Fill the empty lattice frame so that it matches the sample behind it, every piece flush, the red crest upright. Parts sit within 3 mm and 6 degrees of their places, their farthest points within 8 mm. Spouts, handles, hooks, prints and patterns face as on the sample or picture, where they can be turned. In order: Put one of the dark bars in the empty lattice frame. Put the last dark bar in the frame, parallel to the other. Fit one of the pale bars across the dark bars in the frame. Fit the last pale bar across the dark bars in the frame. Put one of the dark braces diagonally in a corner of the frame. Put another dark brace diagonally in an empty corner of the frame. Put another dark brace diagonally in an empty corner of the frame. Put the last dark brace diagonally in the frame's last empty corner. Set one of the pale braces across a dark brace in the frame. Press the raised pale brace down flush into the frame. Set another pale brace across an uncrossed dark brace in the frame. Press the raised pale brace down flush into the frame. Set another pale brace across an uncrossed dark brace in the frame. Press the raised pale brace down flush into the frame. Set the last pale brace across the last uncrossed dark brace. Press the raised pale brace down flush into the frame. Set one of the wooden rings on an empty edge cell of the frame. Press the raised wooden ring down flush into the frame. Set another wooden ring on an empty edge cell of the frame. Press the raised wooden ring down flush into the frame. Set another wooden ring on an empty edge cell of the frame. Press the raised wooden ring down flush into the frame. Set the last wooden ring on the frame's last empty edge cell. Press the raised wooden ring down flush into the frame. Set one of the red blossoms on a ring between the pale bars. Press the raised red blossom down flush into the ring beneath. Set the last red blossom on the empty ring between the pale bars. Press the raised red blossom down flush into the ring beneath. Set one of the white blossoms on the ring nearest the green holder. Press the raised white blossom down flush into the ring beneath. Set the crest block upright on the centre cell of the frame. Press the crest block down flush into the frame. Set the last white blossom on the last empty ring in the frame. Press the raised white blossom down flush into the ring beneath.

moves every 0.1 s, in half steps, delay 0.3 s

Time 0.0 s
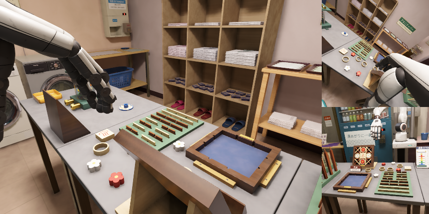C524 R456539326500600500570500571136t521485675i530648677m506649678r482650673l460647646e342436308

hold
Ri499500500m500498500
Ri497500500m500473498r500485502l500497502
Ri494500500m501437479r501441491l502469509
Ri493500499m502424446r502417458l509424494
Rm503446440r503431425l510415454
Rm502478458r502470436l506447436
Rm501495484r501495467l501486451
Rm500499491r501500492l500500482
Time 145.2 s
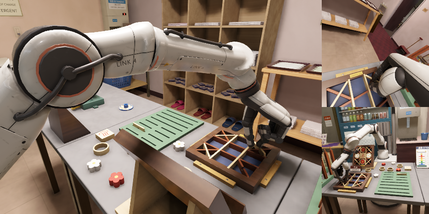C524 R579594385495600503600506492000t521550677i523578677m509562606r486557594l470555585e468517317

R498518499i498513503
R498510499i498513503
R498500499i498514503
R500492498
R499486496
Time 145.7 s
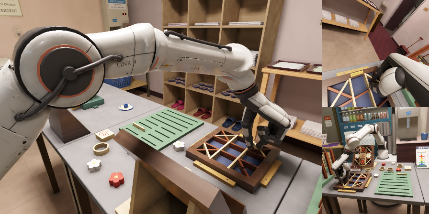C524 R579595385494600502599506492000t521550677i523582678m509562606r486557594l470555585e469517318

R499486488i500501500
R500488482i501492498
R501496479i501490498
R502502481i501492498
R501508487
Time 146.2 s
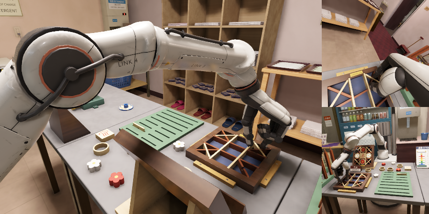C524 R579593384493600502599508492006t521550677i521594681m509562606r486557594l470555585e468517317

R499514494
R498516499
R498518500
R498522500
R496526499
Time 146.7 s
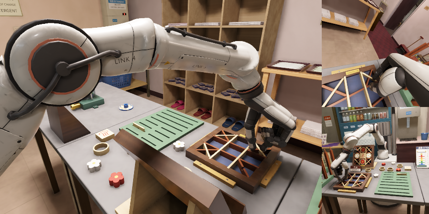C524 R579594380492600502599508492001t522550677i522583678m509562606r486557594l470555585e468515315

R494526499
Ri499505502
Ri499506502
hold
Ri499507502
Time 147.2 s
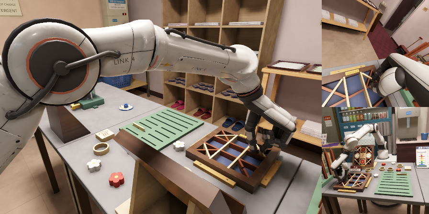C524 R580595380494600502600506492000t522550677i523580677m509562606r486557594l470555585e468515315

Ri499508503
Ri499509503
hold
R494524501i499510502
R494514501
R494500501i498511503
R496488501
R494480501499498502500
R475470508498494500500i501496499
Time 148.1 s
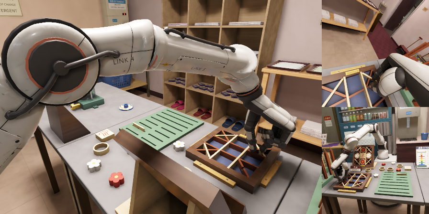C524 R579595380494600502599506492001t522550677i523582678m509562606r486557594l470555585e468515315

R453468520498490499500i501493498
R428478532495486497500
R411492540493482498500
R402498545495478497500
R402498545495478497500
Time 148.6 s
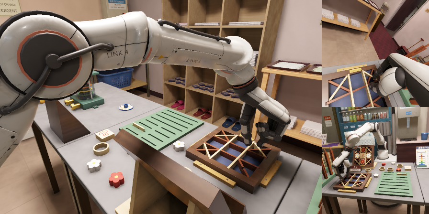C524 R572589384493600500600507497002t522550677i522585679m509562606r486557594l470555585e462510315

R402500545496478499500
R402500545496478499500
R403498542495478497500
R402498545495480497500
R404498544496480499500
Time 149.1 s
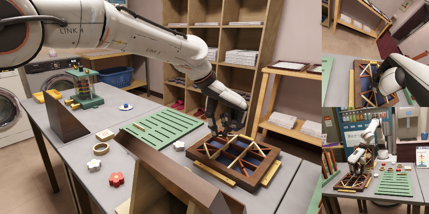C524 R547589396497600494599503516001t522550677i522584679m509562606r486557594l470555585e448501313

R402500545496478499500
R405498542495478497500
R405500542495480497500
R403498542497480497500
R401500543497478497500
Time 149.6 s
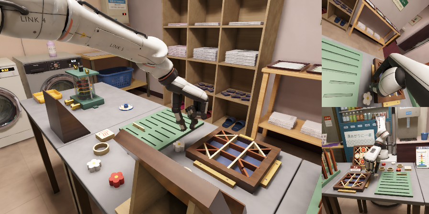C524 R523589407503599489594501534001t522550677i522584679m509562606r486557594l470555585e438498313

R401498543497478497500
R403498542498480499500
R409498539498480499500
R416502535497482497500
R434508526500486498500
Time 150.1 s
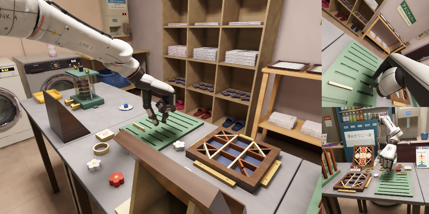C524 R494589420511598486584498554001t522550677i522584679m509562606r486557594l470555585e428496313

R455516519500490500500
R479520507500494502500
R494520501
R501512498
hold
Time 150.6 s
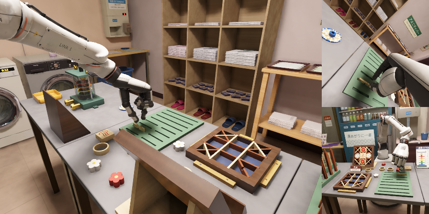C524 R477592428516598486576497564001t522550677i522584679m509562606r486557594l470555585e424496316

hold
hold
hold
hold
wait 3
R501498496
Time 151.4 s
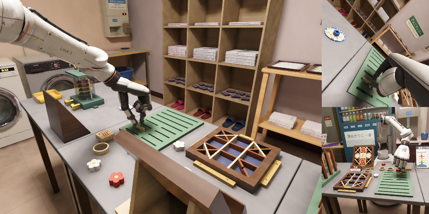C524 R476594428515598487576497565001t522550677i522584679m509562606r486557594l470555585e424496316

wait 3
R500504498
R499512496
R499516496
R501516498t500502500i501496500
R501514498t500504500i501494500
R500512498t500504500i501494500
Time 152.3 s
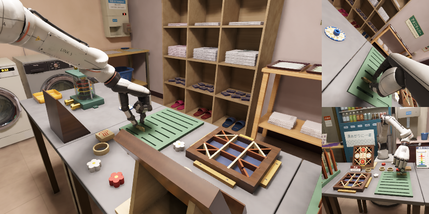C524 R476596428515598487576497565001t522550677i522584679m509562606r486557594l470555585e425497317

R500506498501498498500t500505500i501493500
Rt500501500i500497500
R499502496500500500500t501505498i501495498m500500499r499500499l500501499
Rt501508497i501492496m500499495r500500496l500500497
Rt501512496i501492496r500500496l501500496
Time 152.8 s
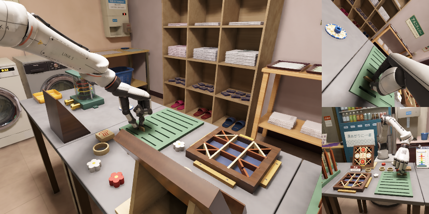C524 R476599428516598487576496565000t521553677i523578680m509562606r486557594l470555585e425497317

R501502496t501511496m500500495r500500496l501501496
Rt502512497i502489497m500500495r500500496l501501496
Ri502488497r500500496l501501496
R501500496m500500496r500501496
R501492498m500500496r500501496l500501497
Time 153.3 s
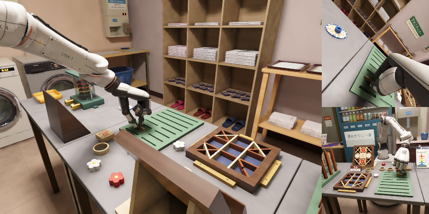C524 R476599428516598487576497565000t521554676i523576678m509562600r486557589l470556580e425497317

R501478496
R503452495t501510497i501490496m500500496r499501496l500501497
R512436489500496500500t501507498i501493497m500501497
R539446468502488500500t501506499i501494498m500502499r499502499l500501499
R567468444502482501500m500501501r500502501l500500501
